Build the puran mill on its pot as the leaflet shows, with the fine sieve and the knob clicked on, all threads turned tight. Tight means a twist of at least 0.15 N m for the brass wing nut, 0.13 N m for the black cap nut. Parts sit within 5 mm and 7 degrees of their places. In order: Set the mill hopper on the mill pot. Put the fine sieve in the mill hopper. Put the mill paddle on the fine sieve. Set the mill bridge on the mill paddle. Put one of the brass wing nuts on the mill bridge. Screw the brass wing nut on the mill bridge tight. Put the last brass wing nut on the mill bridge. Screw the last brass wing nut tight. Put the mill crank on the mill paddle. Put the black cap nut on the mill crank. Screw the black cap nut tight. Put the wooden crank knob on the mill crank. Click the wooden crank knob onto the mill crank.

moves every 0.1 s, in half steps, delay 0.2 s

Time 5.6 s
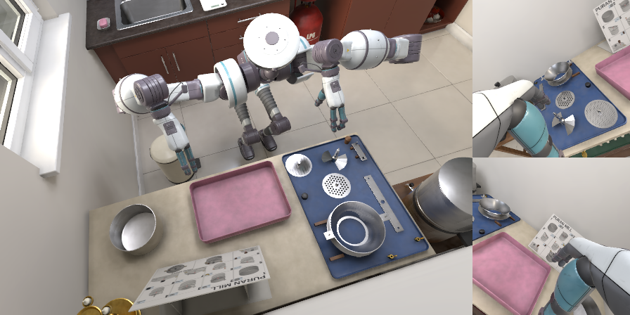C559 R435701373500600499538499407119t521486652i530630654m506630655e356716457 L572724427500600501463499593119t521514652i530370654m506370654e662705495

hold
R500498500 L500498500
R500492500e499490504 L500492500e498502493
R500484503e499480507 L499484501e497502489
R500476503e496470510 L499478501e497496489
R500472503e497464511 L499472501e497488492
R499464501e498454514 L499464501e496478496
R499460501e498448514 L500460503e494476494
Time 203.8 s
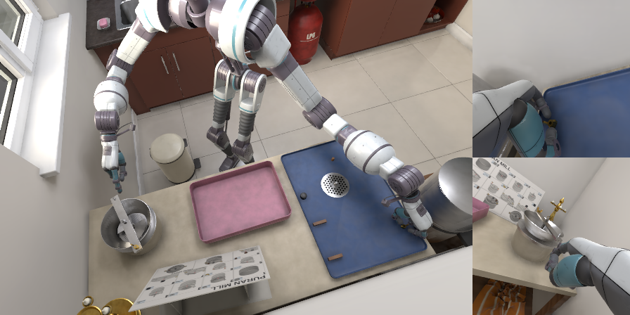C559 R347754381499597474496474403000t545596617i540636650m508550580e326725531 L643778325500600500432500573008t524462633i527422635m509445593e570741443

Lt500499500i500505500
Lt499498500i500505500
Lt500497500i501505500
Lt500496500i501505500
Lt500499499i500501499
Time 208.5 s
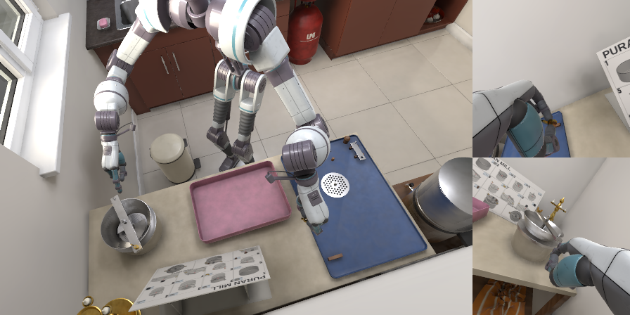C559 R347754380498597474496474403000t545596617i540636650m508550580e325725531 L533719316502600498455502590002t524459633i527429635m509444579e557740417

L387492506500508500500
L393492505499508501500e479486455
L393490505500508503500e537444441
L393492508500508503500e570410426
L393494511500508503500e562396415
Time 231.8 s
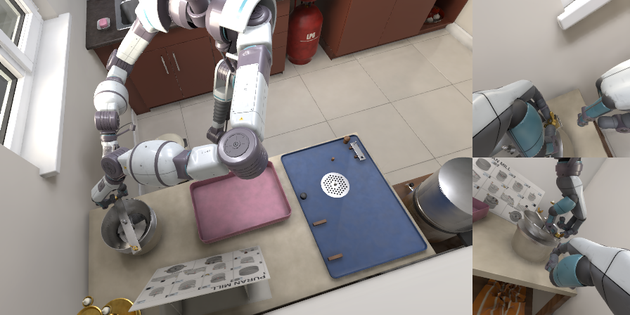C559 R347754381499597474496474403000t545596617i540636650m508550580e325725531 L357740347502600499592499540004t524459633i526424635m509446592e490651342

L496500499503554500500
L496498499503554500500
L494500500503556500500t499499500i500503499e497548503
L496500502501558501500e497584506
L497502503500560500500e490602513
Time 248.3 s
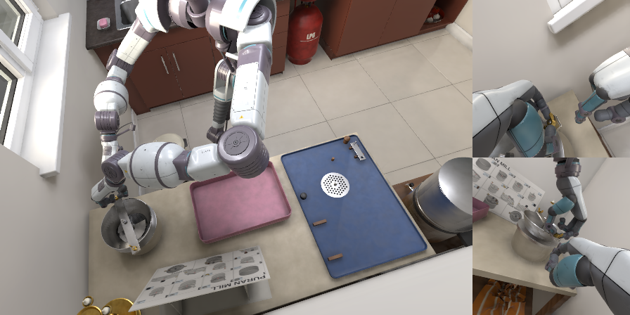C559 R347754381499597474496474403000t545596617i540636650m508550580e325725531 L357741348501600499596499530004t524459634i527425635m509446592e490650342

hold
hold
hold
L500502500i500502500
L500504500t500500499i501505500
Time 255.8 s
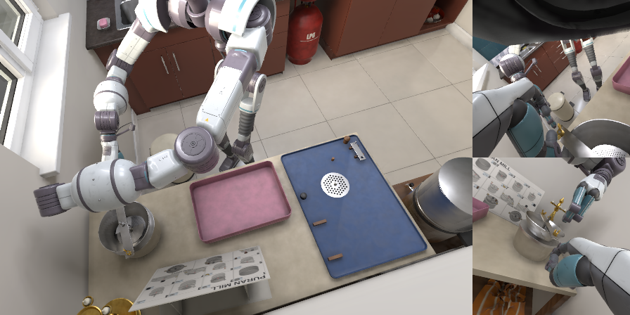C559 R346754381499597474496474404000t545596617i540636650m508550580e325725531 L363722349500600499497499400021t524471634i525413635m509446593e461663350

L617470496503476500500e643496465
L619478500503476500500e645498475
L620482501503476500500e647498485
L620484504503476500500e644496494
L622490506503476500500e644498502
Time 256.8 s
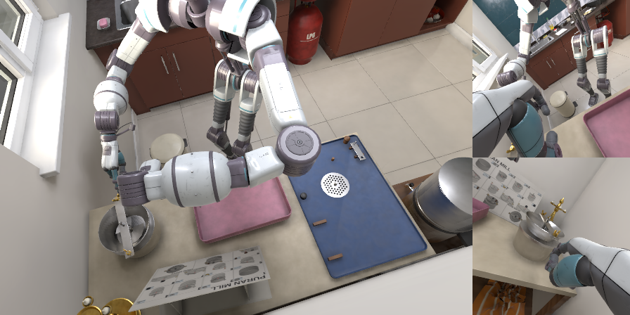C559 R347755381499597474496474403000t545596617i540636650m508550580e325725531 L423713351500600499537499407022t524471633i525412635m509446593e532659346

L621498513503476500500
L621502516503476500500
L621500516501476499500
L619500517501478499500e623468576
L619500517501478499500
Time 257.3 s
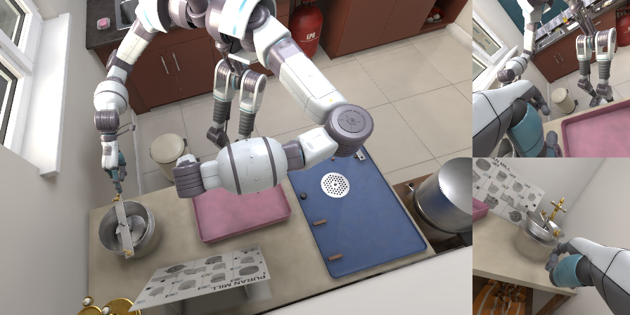C559 R347754381499597474496474404000t545596617i540636650m508550580e325725531 L453712355500600499556499417022t524471633i525412635m509446593e566655361

L618502518503476500500
L618504521501476501500
L619504523500476500500
L618504524501478499500
L617506526501478499500
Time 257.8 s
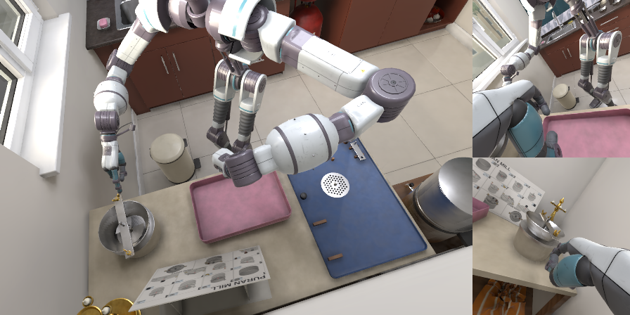C559 R347754380499597474496474404000t545596617i540636650m508550580e325725531 L480713360500600500570500429022t524471633i525412635m509446593e594646386

L617506526501478499500
L617506528500476500500e565458626
L618508530500476500500e558462630
L617508531500476500500e548464629
L615508533501476499500e538462625
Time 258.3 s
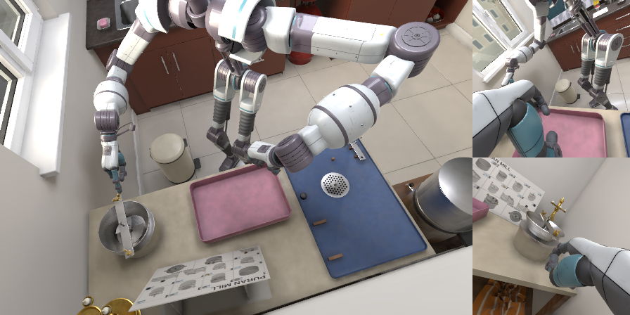C559 R347754381499597474496474403000t545596617i540636650m508550580e325725531 L512715368500600500584500446022t524471633i525412635m509446593e612635417

L615512533501476499500e530464622
L614514534501478499500e523468618
L614512534500478500500e514472616
L614514537500478497500e510474612
L613516538500476497500
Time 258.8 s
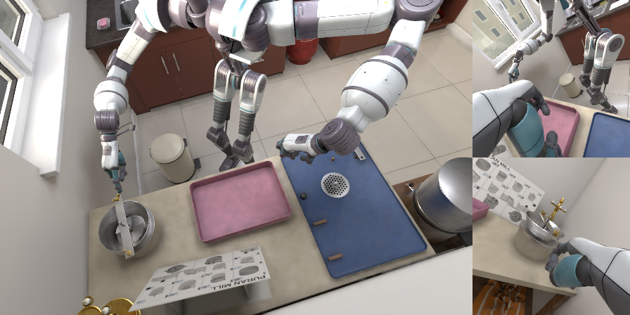C559 R347754380499597474496474404000t545596617i540636650m508550580e325725531 L538717375499600500593500463022t524471633i525412635m509446593e619626448

L611516540501476499500
L611522543501476499500
L610522541501478499500
L609524543500478500500
L609528543500476500500
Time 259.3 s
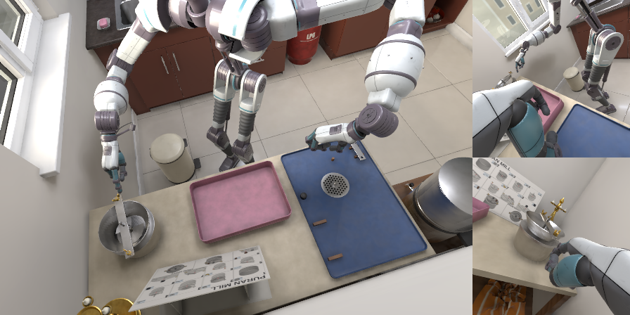C559 R347754381499597474496474404000t545596617i540636650m508550580e326725531 L567722386500600500599500483022t524471633i525412635m509446593e619622474

L609532546500476497500
L606536546500476497500
L603540546500476497500
L597548546501476499500
L594556546501478499500
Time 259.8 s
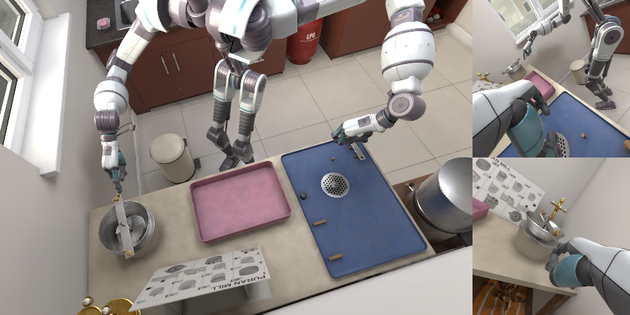C559 R347754381499597474496474403000t545596617i540636650m508550580e326725531 L593730397500600500600500504022t524471633i525412635m509446593e616625491

L586568543501478499500
L576578539500478497500e499514507
L557586530500482497500e504514490
L539584520500486497500e507528487
L517568508e505536491
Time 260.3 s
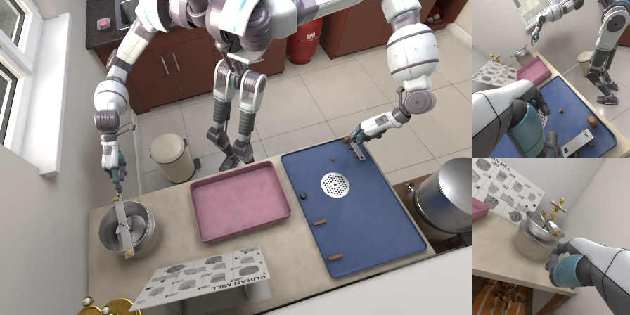C559 R347754381499597474496474403000t545596617i540636650m508550580e326725531 L614748408500600500597500523022t524471633i525412635m509446593e615631496

L507546504
L500522500
hold
hold
hold
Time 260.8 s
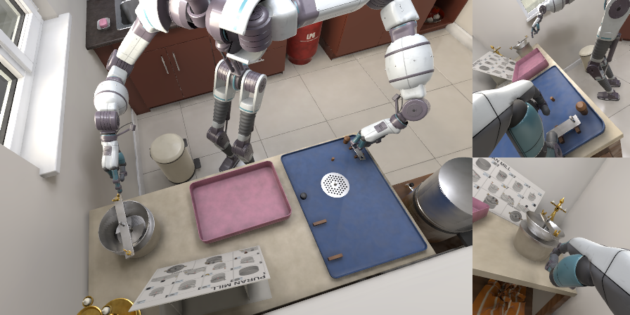C559 R347754381499597474496474403000t545596617i540636650m508550580e325725531 L616758409500600500597500526022t524471633i525412635m509446593e616637495

hold
L496516502500498500500
L492534503
L489554503500496500500
L489562500
L492558500
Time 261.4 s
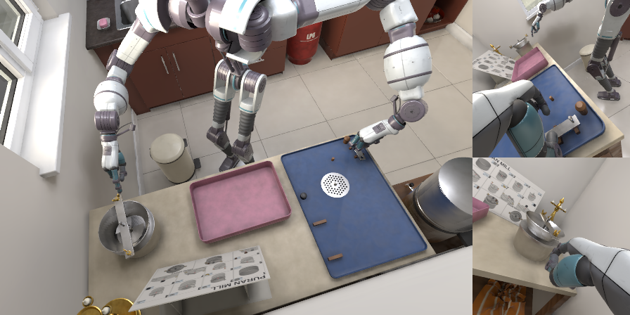C559 R347754381499597474496474403000t545596617i540636650m508550580e325725531 L615762409500600500596500527022t524471633i525412635m509446593e617640494

L497544500
L500528500
L500518500
L499510501
hold
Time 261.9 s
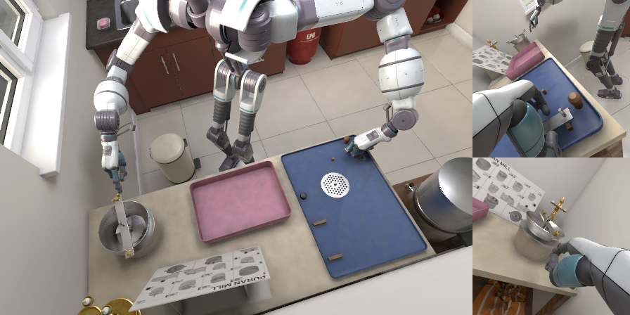C559 R347754381499597474496474403000t545596617i540636650m508550580e325725531 L614775409500600500596500528022t524471633i525412635m509446593e617648492

L500500500
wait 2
Lt500497500i500504500
Lt500495500i500505500
Li500505500
Li501505500
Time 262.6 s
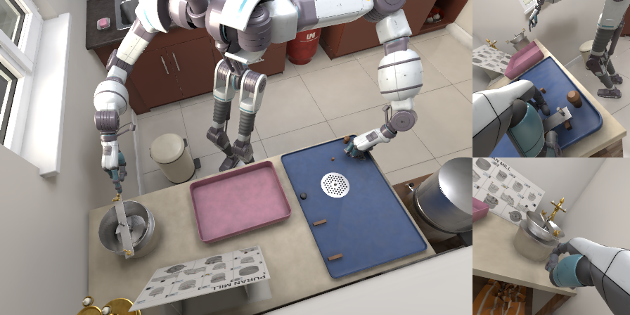C559 R347754381499597474496474403000t545596617i540636650m508550580e325725531 L614775409500600500596500528020t524470633i525414635m509446593e617648492

Li501505500
Lt500503500i501505500
Li500505500
Lt500499499i500501499
Lt501494498i501504498m500500497
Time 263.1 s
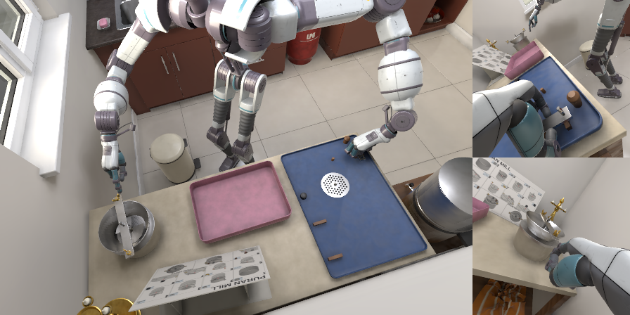C559 R347754381499597474496474403000t545596617i540636650m508550580e325725531 L614775409500600500596500528014t524468633i526423635m509446593e617648492

Lt501490497i501507496m500501496
L500498500t501491497i501508496
L500492500t501490497i502510496m500500496e501490496
L500484500m500500496
L500478500m500500496
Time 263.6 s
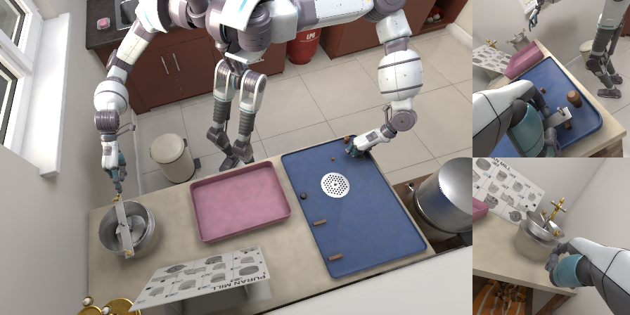C559 R347754381499597474496474403000t545596617i540636650m508550580e325725531 L614775409500600500596500528009t524464632i527424634m509446589e617647492

L499470499m500500496
L500460500
L500456500m500500496
L500458500
L500470500m500499497
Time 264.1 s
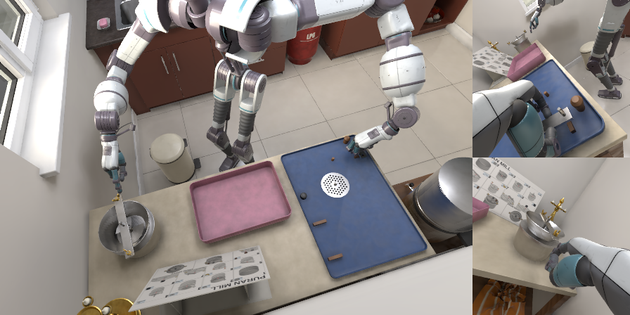C559 R347754381499597474496474403000t545596617i540636650m508550580e325725531 L614768409501600500596499528009t524464633i527424635m509446583e617642494

hold
L500496500
Lm500499499
hold
L500498500
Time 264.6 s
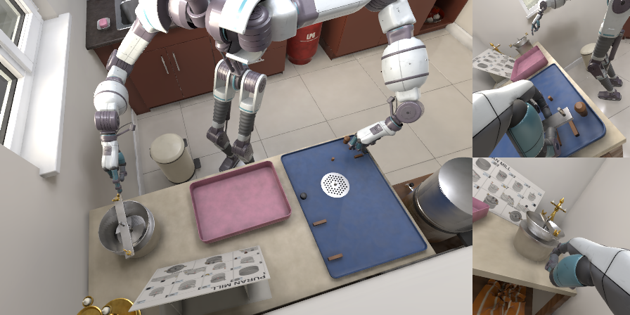C559 R347754381499597474496474403000t545596617i540636650m508550580e325725531 L614762409500600500596500528010t524464633i527424635m509444579e616639495

L499486499
L496468496
L490440488e497458503
L480418475e496446499
L464412460e497444492
L451416447e498450482
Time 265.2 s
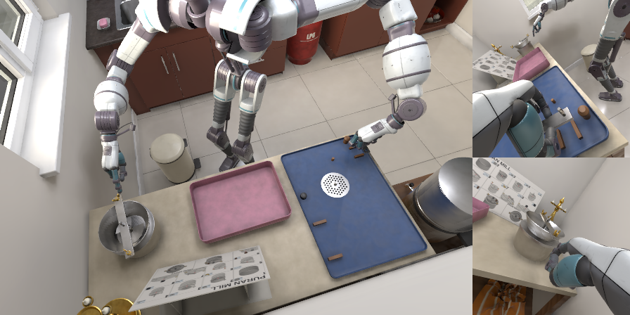C559 R347754381499597474496474403000t545596617i540636650m508550580e325725531 L613754408501600500596499528010t524464633i527424635m509444579e616632496

L439426436e501458470
L432436429e503466462
L426446427499498501500e506472453
L423452427e506476450
L419460428
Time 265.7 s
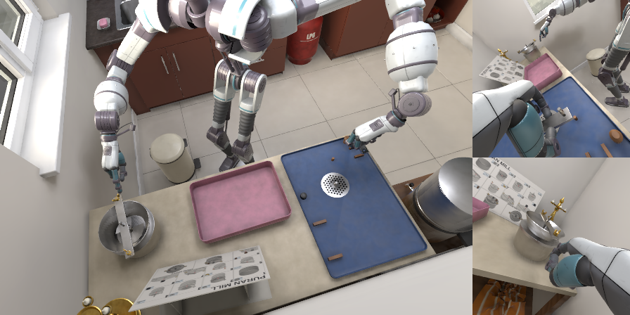C559 R347754381499597474496474403000t545596617i540636650m508550580e325725531 L598735393501600500596499528010t524464633i527424635m509444579e616621488

L416464428500500500500
L413466428
L411470429
L408474431
L408476434
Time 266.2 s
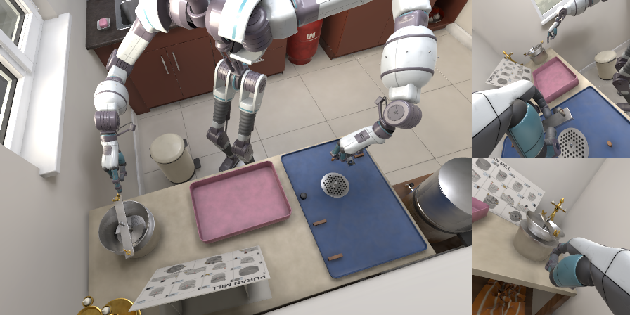C559 R347754381499597474496474403000t545596617i540636650m508550580e325725531 L578725375501600501596498529010t524464633i527424635m509444579e617616472

L405478437e498490421
L404480439499498501500e495490418
L400482440
L400482443
L398484444
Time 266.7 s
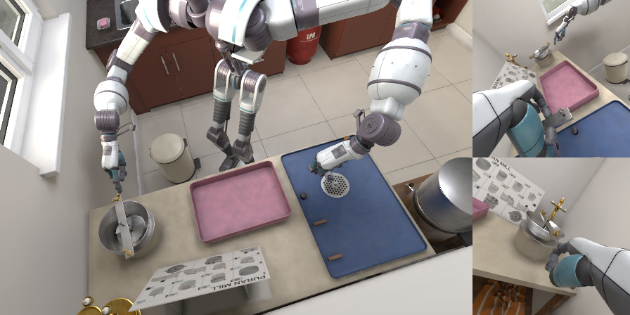C559 R347754381498597474496474403000t545596617i540636650m508550580e326725531 L554720358501600501596498529010t524464633i527424635m509444579e617614451

L397486446
L394488452
L393488453
L393488456
L391488457
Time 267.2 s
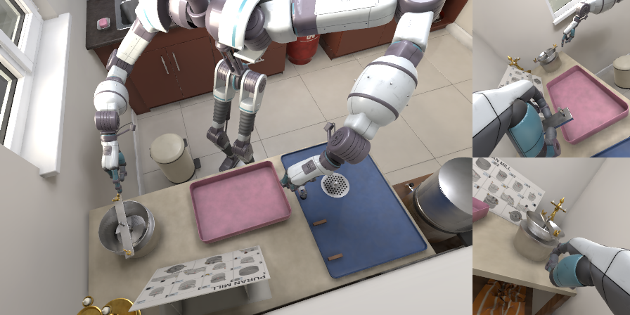C559 R347754381498597474496474403000t545596617i540636650m508550580e326725531 L528716345501600502596498529010t524464633i527424635m509444579e613616428

L392490460
L389492463
L389494466
L386494469
L386494472
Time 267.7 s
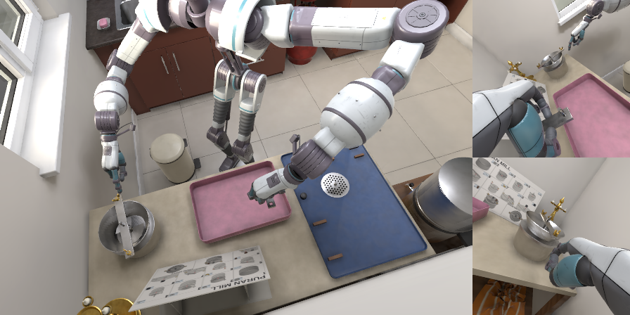C559 R347754381498597474496474403000t545596617i540636650m508550580e326725531 L500714334502600502596498529010t524464633i527424635m509444579e606627405

L385494473500498500500
L385494476
L384496480
L384498483
L384498486
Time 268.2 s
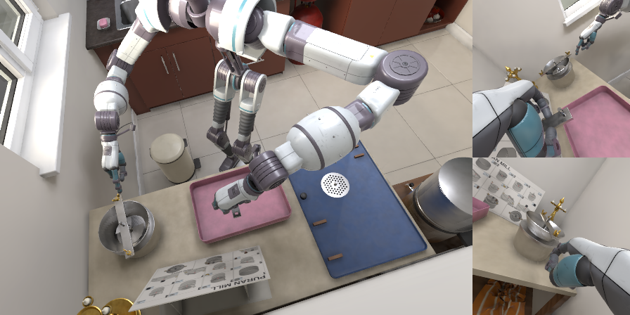C559 R347754381498597474496474403000t545596617i540636650m508550580e326725531 L472713327502600502595497530010t524464633i527424635m509444579e593649384

L382498490e412570430
L382500493
L382500496
L384504497
L383504499
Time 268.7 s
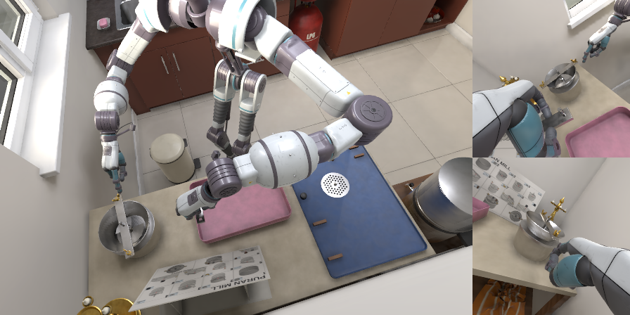C559 R347754380498597474496474403000t545596617i540636650m508550580e326725531 L442713323502600502595497530010t524464633i527424635m509444579e570668366

L383504501
L383506507e391532457
L384508508499500499500e393526462
L386510510e392524469
L384512514e393526476
